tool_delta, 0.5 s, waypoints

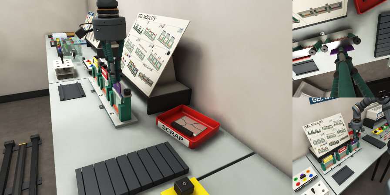R -104 247 601, 4 100 0, 83 -3 -56, 8. Base. Camera 399, 1 47 88, 100 -2 0

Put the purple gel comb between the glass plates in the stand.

R501500506500500500492
